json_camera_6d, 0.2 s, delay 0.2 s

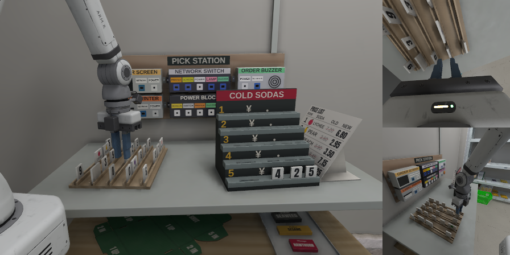R -194 74 719, 2 97 24, 94 6 -33, 19. Camera 337, -1 -97 -24
{"arm": {"position": [-0.194, 0.074, 0.719], "rotation": [0.334, -0.232, 0.914, 0.942, 0.060, -0.329], "gripper": 0.019}}

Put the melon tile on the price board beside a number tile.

{"arm": {"position": [-0.270, 0.084, 0.732], "rotation": [0.106, -0.240, 0.965, 0.994, 0.006, -0.108], "gripper": 0.019}}
